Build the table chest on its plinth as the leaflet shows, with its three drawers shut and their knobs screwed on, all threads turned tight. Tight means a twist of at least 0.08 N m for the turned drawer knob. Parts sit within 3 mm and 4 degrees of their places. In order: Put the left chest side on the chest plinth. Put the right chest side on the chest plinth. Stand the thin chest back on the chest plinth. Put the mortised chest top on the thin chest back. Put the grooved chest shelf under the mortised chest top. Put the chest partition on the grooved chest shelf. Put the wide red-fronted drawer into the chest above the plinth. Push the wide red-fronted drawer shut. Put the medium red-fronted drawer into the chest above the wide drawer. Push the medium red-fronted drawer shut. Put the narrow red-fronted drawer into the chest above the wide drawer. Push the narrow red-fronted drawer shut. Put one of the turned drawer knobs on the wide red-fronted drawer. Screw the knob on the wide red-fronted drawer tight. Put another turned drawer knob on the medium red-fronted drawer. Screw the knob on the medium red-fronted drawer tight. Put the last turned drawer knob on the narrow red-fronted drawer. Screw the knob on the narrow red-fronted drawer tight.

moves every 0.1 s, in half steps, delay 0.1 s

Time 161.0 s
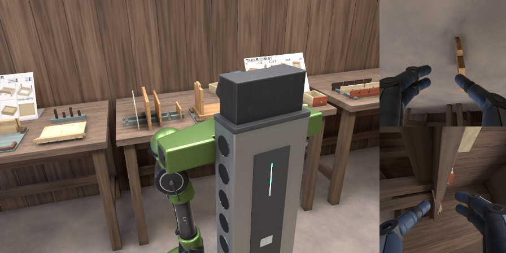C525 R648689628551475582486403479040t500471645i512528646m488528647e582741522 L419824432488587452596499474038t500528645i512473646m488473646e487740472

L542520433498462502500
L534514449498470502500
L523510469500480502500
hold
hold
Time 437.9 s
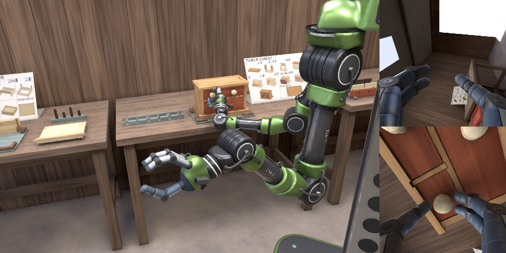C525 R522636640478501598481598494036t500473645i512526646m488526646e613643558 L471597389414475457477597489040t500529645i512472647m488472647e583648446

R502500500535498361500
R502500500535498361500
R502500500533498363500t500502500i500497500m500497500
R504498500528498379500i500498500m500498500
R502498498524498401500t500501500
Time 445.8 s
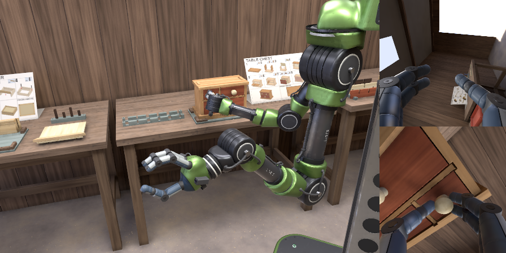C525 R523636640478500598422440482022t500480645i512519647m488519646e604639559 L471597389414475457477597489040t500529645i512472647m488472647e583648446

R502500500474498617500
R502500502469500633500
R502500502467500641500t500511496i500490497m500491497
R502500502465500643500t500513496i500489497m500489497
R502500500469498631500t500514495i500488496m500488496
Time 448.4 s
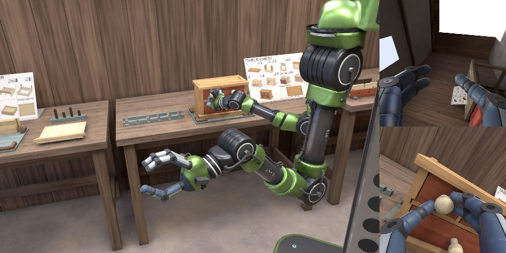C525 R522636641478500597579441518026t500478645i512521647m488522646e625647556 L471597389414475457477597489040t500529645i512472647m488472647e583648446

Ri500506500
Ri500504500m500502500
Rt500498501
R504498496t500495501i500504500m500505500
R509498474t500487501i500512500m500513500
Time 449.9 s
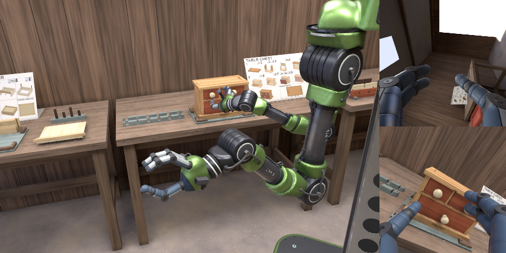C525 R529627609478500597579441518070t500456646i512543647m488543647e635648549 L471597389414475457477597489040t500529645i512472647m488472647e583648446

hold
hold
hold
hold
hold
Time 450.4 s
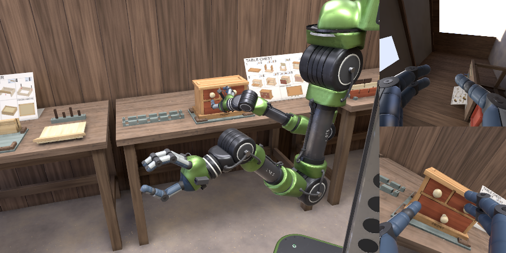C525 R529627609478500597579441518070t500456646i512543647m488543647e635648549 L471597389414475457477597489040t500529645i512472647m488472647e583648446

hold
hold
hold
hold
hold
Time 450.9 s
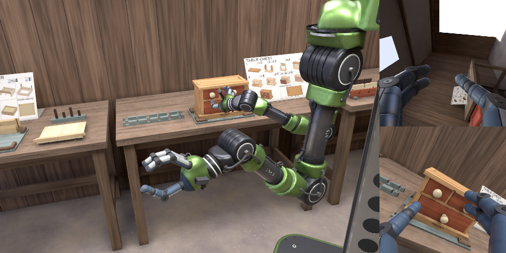C525 R529627609478500597579441518070t500456646i512543647m488543647e635648549 L471597389414475457477597489040t500529645i512472647m488472647e583648446

done
